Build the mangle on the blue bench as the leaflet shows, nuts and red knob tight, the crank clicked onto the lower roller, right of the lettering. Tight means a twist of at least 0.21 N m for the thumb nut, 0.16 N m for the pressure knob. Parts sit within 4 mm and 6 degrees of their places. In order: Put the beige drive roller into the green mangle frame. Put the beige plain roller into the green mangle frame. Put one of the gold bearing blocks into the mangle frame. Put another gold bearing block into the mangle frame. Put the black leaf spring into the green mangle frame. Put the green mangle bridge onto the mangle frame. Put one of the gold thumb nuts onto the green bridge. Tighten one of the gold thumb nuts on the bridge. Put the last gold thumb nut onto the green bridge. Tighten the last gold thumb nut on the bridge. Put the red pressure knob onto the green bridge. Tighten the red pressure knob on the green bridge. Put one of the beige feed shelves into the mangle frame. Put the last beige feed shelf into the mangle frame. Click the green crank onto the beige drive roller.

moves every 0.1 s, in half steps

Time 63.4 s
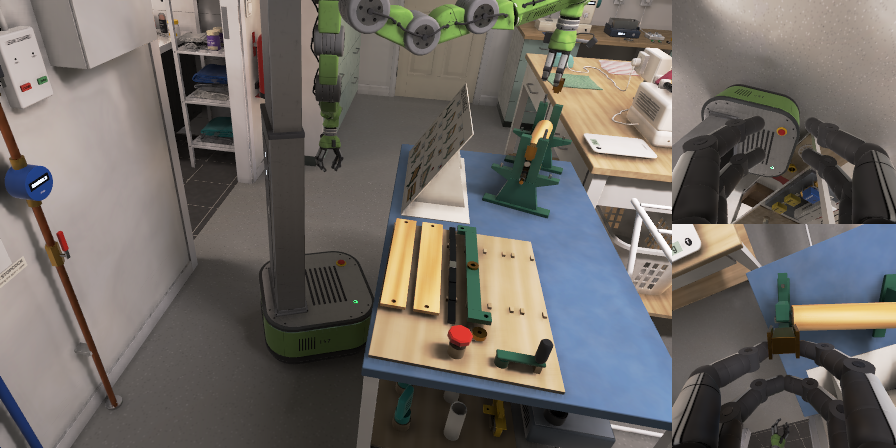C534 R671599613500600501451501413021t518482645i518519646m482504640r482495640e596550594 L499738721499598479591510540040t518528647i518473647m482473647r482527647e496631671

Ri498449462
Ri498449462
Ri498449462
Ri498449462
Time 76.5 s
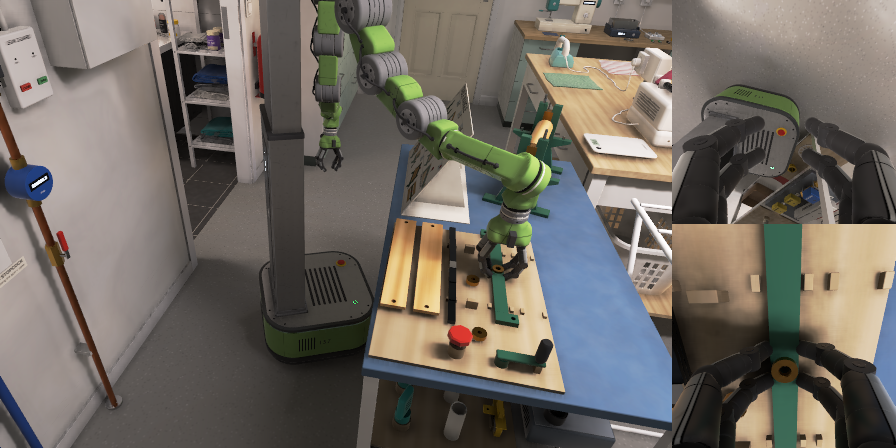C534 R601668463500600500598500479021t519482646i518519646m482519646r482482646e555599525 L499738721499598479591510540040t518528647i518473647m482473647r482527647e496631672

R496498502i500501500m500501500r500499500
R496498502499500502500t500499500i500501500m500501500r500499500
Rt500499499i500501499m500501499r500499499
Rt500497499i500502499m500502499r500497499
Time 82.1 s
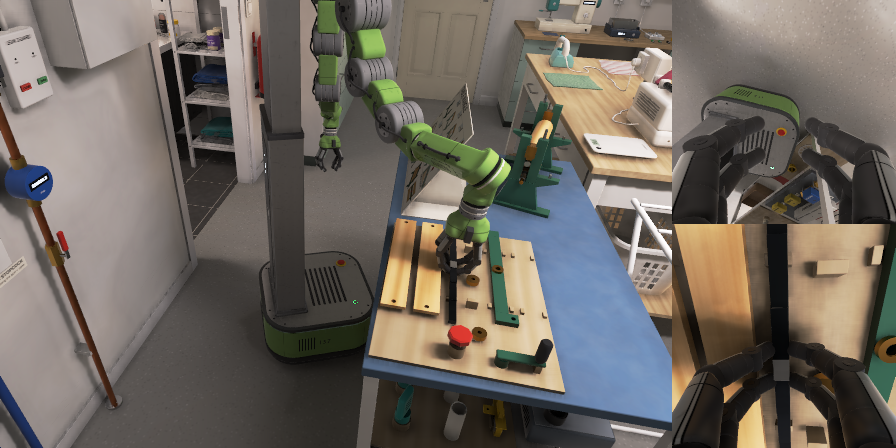C534 R575666464492600502598508479009t519485645i518510645m482510645r482485646e543605530 L499738721499598479591510540040t518528647i518473647m482473647r482527647e496631672

Rr500550459
Rt500536476
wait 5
R499494502
hold
hold
hold
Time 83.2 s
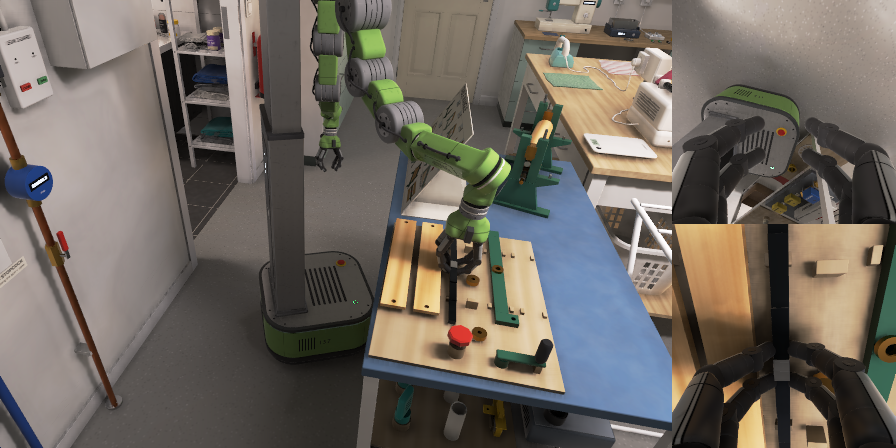C534 R575666464492600502598508479008t519486645i518510645m482510645r482486645e543605530 L499737721499598479591510540040t518528647i518473647m482473647r482527647e496631672

R499482502
R499468502
R502450504
R506436509
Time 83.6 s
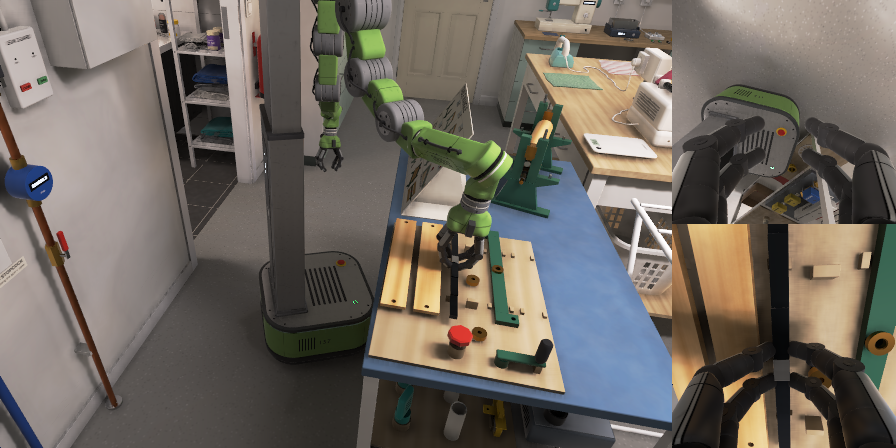C534 R575660464493600501598508479008t519486645i518510645m482510645r482486645e543603530 L499737721499598479591510540040t518528647i518473647m482473647r482527647e496631672

R517426517
R532422527500502500500
R548424539500504500500
R560426550502504501500
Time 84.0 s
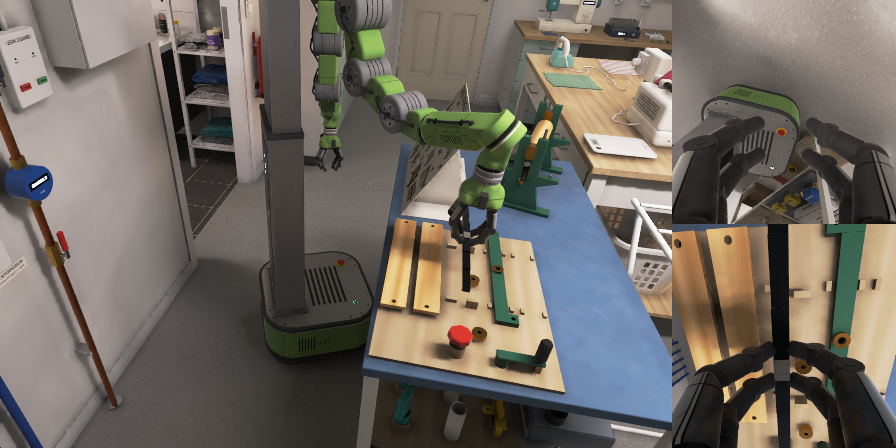C534 R582645469493600501597507478008t519486645i518510645m482510645r482486645e546598532 L499738721499598479591510540040t518528647i518473647m482473647r482527647e496631672

R566428556502506501500
R567428557e531446519 Le500500500
R566430559500506500500e529432521 Le501500498
R565428561501506498500t500535477m500450456e528426522 Le501500498
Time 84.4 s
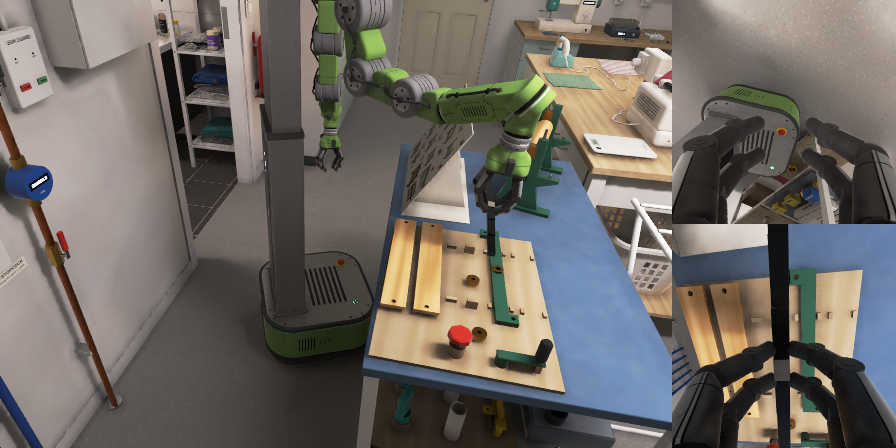C534 R596631480492600501596508474008t519486645i518510645m482510645r482486645e552588536 L499738721499598479591510540040t518528647i518473647m482473647r482527647e496631672

R562428561503506500500e527426521 Le501500498
R562428561e529436521
R561430563500504500500e532446520 Le499496504
R562434565500506500500e531450522 Le499500502
